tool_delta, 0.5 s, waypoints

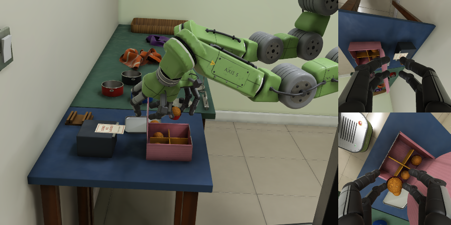R 58 526 1160, -5 100 -5, -82 -7 -56, 62, tips 18 -39 147, 18 39 146, -18 25 147, -18 -25 147. L -41 430 956, -35 80 49, -94 -29 -19, 20, tips 18 18 147, 18 -18 147, -18 -18 147, -18 18 147. Base. Camera 652, 2 42 91, 100 -5 0

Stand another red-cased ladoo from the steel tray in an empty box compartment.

R570527524509514478499t500500500i500500500m500492498r500508498 L500500499500499500501i500500500m500499500r500500500 B500500500
